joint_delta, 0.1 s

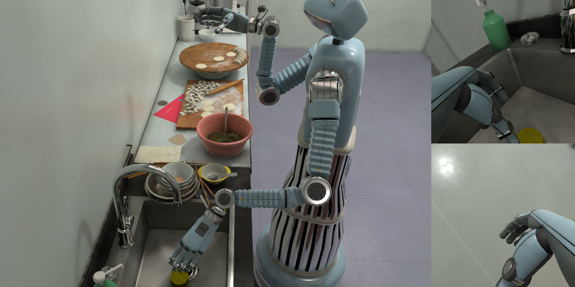R joints 52 -10 -6 137 -15 -92 76, 517 1 1360, 53 83 -19, 84 -50 19, 108, tips 16 23 126, 25 155 127, 7 155 127, -11 156 122, -28 156 103. L joints -10 37 14 89 -1 -56 85, 371 607 778, 27 -11 -96, -23 -97 5, 69, tips 16 -46 128, 25 -132 127, 6 -132 127, -11 -133 122, -27 -136 107. Torso joints 447. Camera 1 1304 1841, 28 -75 -60, -94 -35 0

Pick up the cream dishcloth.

R501500500500499499500500 L440538505578567531447477t500488499i500512500m500512500r500512500l500511499
